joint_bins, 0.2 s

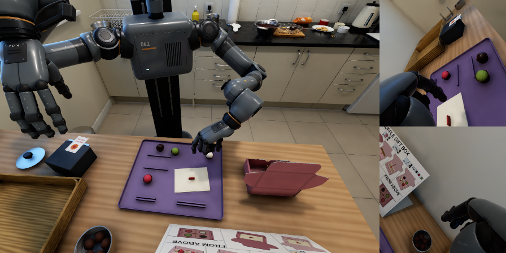R joints 53 78 -13 119 78 -98 46, 538 -280 1239, 0 0 -100, 100 0 0, 96, tips 17 -13 122, 29 106 123, 6 107 125, -18 107 121. L joints 36 47 -30 112 84 -70 -39, 543 69 962, 13 -13 -98, -3 99 -13, 51, tips 17 0 124, 28 -91 125, 6 -43 75, -13 -40 67. Torso joints 655. Camera 884 -88 1481, -66 18 -73, 27 96 -1

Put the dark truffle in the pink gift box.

128 128 128 128 128 128 128 255 128 128 128 128 128 128 128 128 128 128 128 128 121 119 112 151 93 143 170 128 128 128 128 128 128 128 128 128 128 128 128 128 128
